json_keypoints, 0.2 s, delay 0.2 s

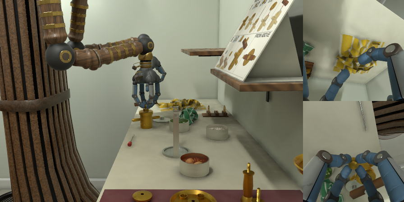R 389 91 925, 0 0 -100, -52 86 0, 20, tips 0 -20 177, 20 0 177, 0 20 177, -20 0 177. L 379 569 969, 21 22 -95, -95 26 -15, 33, tips 0 27 163, 143 0 160, 0 -26 163, -146 0 158. Camera 588 -1237 1209, -13 97 -19, 99 13 -2
{"right": {"points": [389.8, 91.8, 1045.2, 399.7, 74.2, 925.3, 379.0, 108.4, 925.2], "thumb": [0.0, -20.0, 177.3], "index": [20.4, -0.2, 177.0], "middle": [-0.1, 19.6, 177.1], "ring": [-19.6, 0.2, 177.4]}, "left": {"points": [353.6, 542.3, 1083.0, 353.4, 575.9, 964.8, 404.1, 561.9, 972.7], "thumb": [0.0, 26.6, 162.5], "index": [143.3, 0.1, 160.0], "middle": [0.1, -26.2, 162.6], "ring": [-146.0, -0.1, 157.7]}}

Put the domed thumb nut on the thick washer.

{"right": {"points": [382.3, 133.8, 1075.0, 392.6, 126.8, 955.0, 371.4, 140.0, 955.0], "thumb": [0.0, -9.2, 171.5], "index": [3.7, 0.3, 167.5], "middle": [0.2, 3.4, 167.8], "ring": [-2.6, -1.8, 167.4]}, "left": {"points": [353.6, 542.2, 1083.0, 353.4, 575.9, 964.8, 404.1, 561.8, 972.7], "thumb": [0.0, 26.2, 162.6], "index": [146.3, 0.1, 157.2], "middle": [0.1, -25.9, 162.6], "ring": [-145.4, -0.1, 157.8]}}
